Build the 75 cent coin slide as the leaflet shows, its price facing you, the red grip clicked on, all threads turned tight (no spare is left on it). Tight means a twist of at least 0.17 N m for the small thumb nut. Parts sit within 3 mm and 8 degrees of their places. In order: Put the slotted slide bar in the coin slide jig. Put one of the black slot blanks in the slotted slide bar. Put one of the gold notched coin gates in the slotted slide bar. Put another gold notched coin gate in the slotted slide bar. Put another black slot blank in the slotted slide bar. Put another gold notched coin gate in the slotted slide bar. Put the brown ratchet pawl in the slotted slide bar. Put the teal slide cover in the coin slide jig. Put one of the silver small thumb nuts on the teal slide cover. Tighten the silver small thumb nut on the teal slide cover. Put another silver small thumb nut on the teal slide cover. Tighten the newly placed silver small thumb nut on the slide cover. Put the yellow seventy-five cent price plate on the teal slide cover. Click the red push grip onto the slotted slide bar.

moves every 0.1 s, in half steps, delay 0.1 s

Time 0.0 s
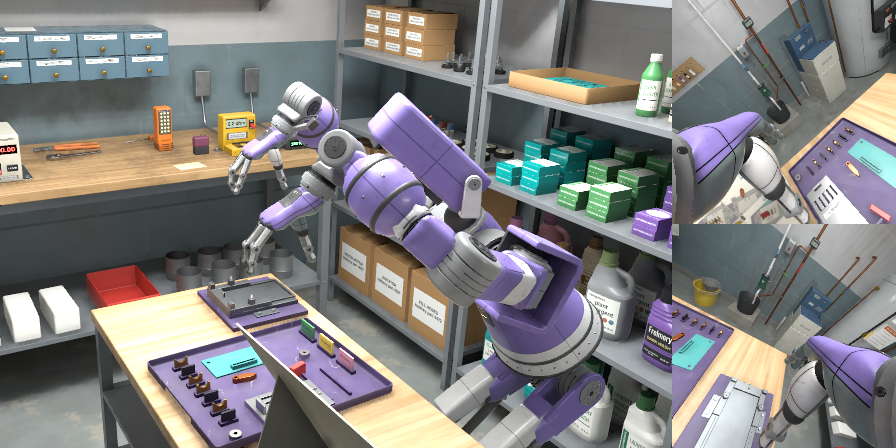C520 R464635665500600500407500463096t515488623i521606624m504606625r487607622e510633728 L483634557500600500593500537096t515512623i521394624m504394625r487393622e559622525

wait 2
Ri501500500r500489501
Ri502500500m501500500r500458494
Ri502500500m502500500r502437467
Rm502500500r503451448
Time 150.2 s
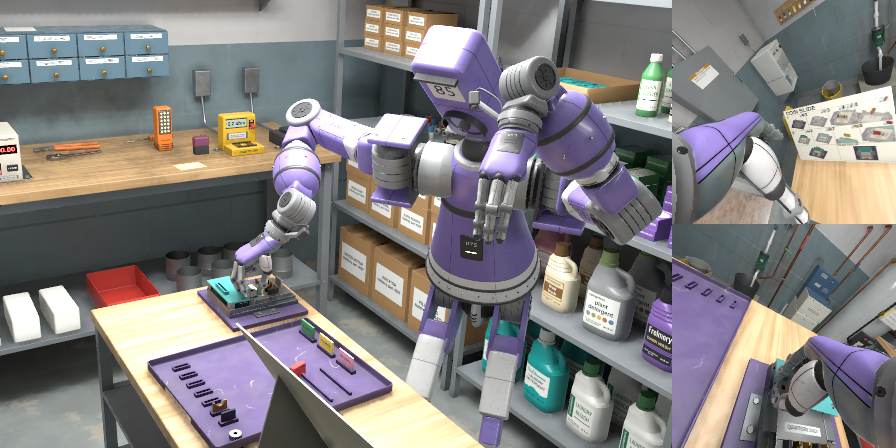C520 R461693646500600500404500473016t517532624i525562627m505564626r490543556e489609720 L564597515500600500539500592096t515512623i521394624m504394625r487393622e627601547

R500500500500450500500t500497500i499502499m500502499
R500502500500422500500t500493500i500509499m500506499r500499503
R499502498500400500500t499495500i499509499m501506499r500499505
R499500498500396500500t499496500i500508499r500499505
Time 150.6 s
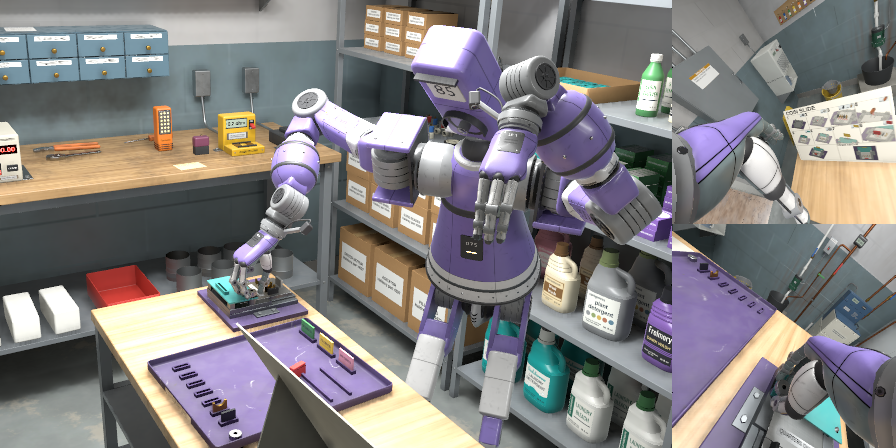C520 R462693647501600500422501437026t517527624i524567625m505568625r490543558e493602722 L565597516500600500539500592096t515512623i521394624m504394625r487393622e627601547

R496498497499406503500i500504499r500499505
R495498496497406504500i500498500r500499504
R498498497498398501500m500499500r500499504e446450402
R502500499499390498500t499500500
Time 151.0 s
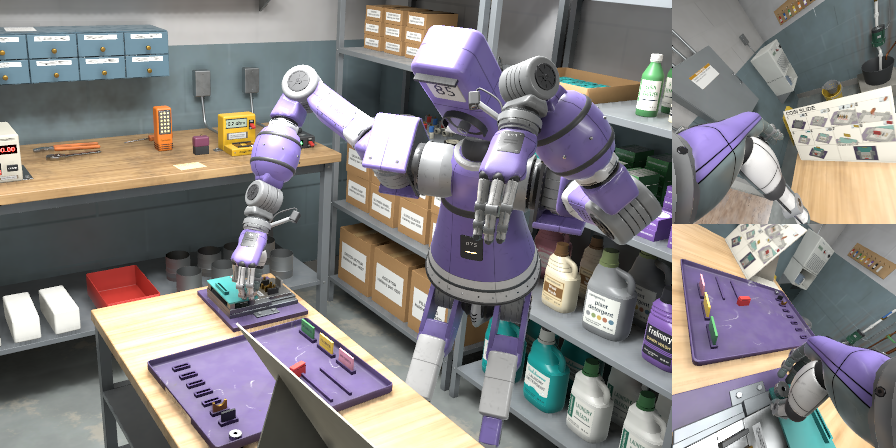C520 R461692646499600500480499402032t516525624i524572625m506571625r490541564e487586709 L564597515500600500539500592096t515512623i521394624m504394625r487393622e627601547

R503502501501390497500i500498500
R500502500502388499500i500499500m500499500
R500502500502388499500
R499500498500388500500
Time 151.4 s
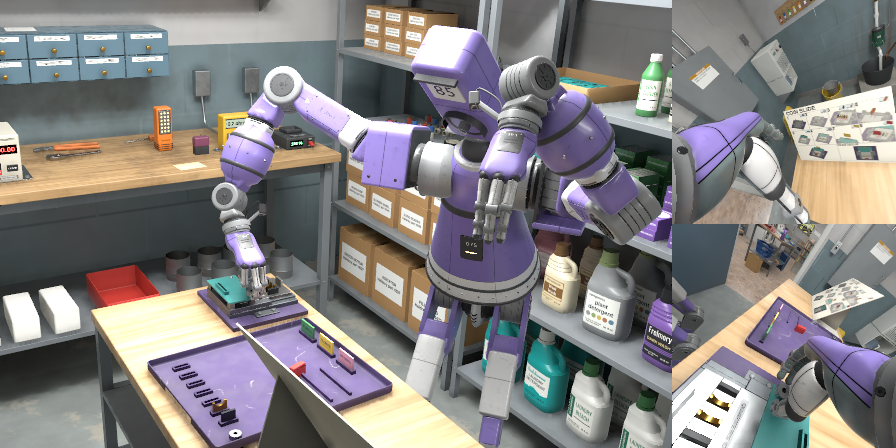C520 R461693646500600500556500417030t515525624i524569625m506570625r490541566e476584693 L564597515500600500539500592096t515512623i521394624m504394625r487393622e627601547

R499500498500388500500
R497500499500388500500
R499500498500390500500e476546477
R499500498501390502500t500504500i500496500m500496500
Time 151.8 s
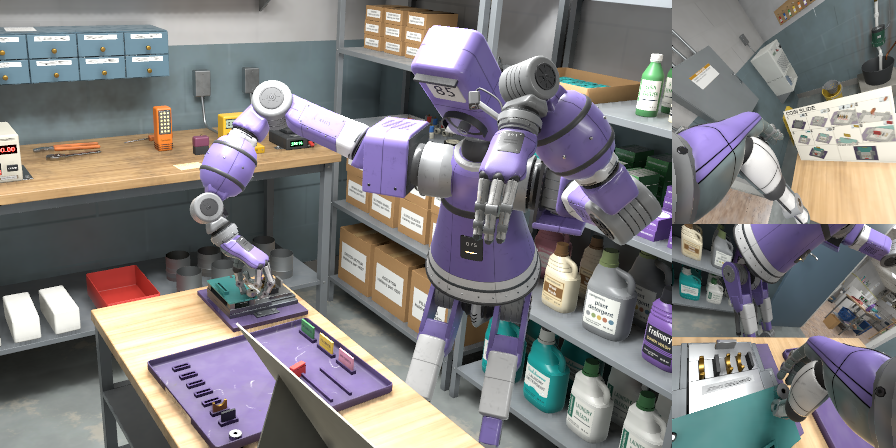C520 R461693646501600500598499483030t515525624i524569625m506569625r490541566e470591684 L564597515500600500539500592096t515512623i521394624m504394625r487393622e627601547

R499500498501390502500
R499500498501398502500i500496500m500496500
R500500496500418500500t500499500i500496500m500496500
R501500497498444501500i500496500m500496500
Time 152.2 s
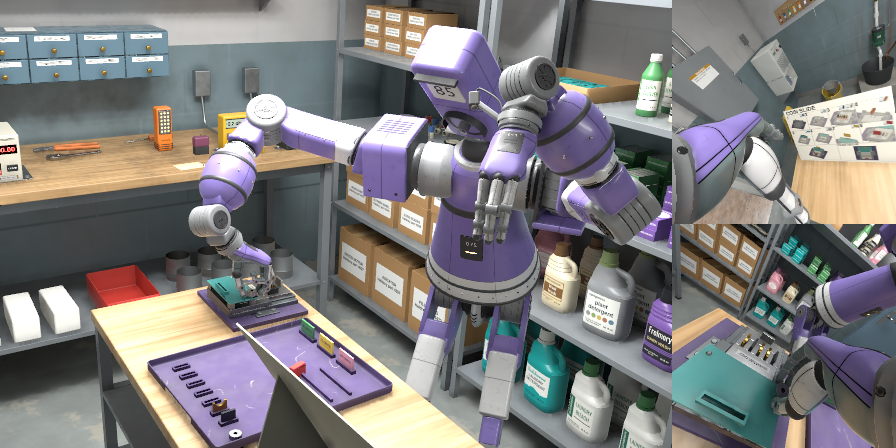C520 R461693646500600501584500554023t515527624i524565625m506565625r490541566e466599681 L564597515500600500539500592096t515512623i521394624m504394625r487393622e627601547

R501500497498474501500i500496500m500495500
R499500498500504500500i500496500m500495500
R502500499500532500500m500495500
R500500500500560500500i500501500m500498500
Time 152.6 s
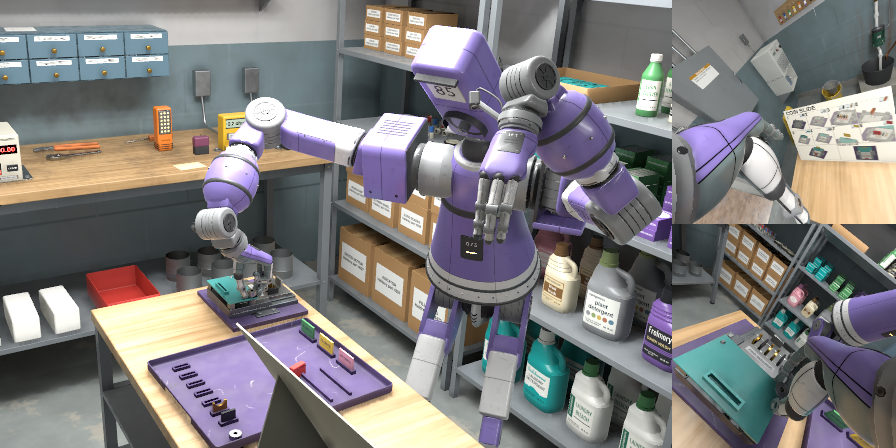C520 R461693646500600500577499564019t515526624i524561626m506559625r490541566e465601680 L565597515500600500539500592096t515512623i521394624m504394625r487393622e627601547

R500500500500588500500t500504499i499498499m500499499
R499500498500604500500t501510498i499496499m500496498r500500498
R497500499500608500500t501515497i499493498m500493497r500500497
R498500501500610500500t502514497i499493498m499493497
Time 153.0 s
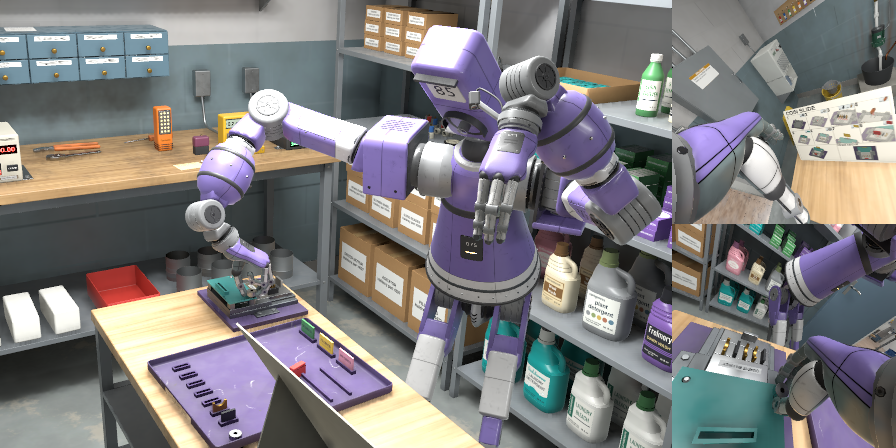C520 R461693646500600501600500497015t514529624i524559625m507559625r490541564e468595684 L564597515500600500539500592096t515512623i521394624m504394625r487393622e627601547

R501500502498612501500t502514496i499492497m499491496r500500497
R501500502498610501500r500500497
R501500502500610500500
R501500502500612500500r500500497
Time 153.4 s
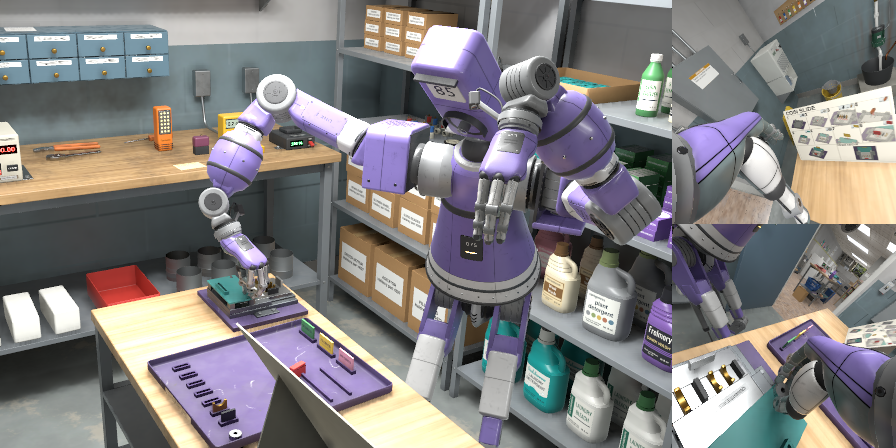C520 R461693646500600500574500433014t514530624i524558625m506558625r490541561e472588688 L564597515500600500539500592096t515512623i521394624m504394625r487393622e627601547

R502500503500612500500
R502500503500612500500
R502500503500610500500t504513497i498492498r500501498
R502500503500608500500
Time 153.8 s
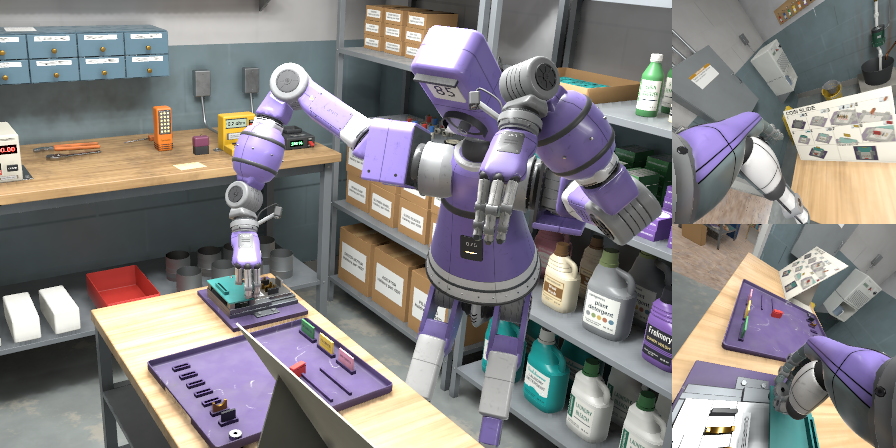C520 R461693646500600500494500400014t514530624i524559625m506558625r490541558e482583702 L564597515500600500539500592096t515512623i521394624m504394625r487393622e627601547

R505500504500606500500e560562608
R506500503500602500500i498491497r500501499
R505502502500606500500
R507500501500602500500
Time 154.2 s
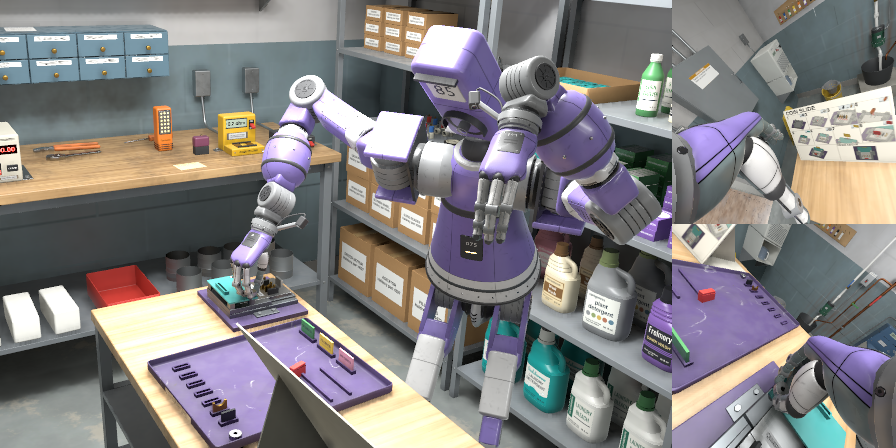C520 R461693646500600500427500432013t514531624i524559626m506560625r490542556e492599721 L564597515500600500539500592096t515512623i521394624m504394625r487393622e627601547

R505500502500586500500m500491497
R504500500500564500500t504510497i497490496m500489496
R504500500502534499500
Rm500491496
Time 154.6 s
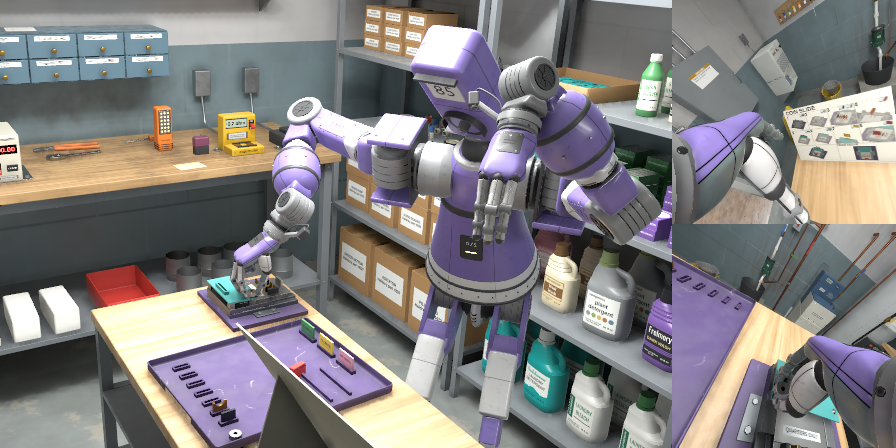C520 R461693646500600499404500471013t515532624i524560626m506560626r490543556e490608721 L564597515500600500539500592096t515512623i521394624m504394625r487393622e627601547

R504500500
hold
Rt501507498i499493498m500494498
R504500500500498500500t500502500i500498500m500499500
Rt500499500i500501500m500501500
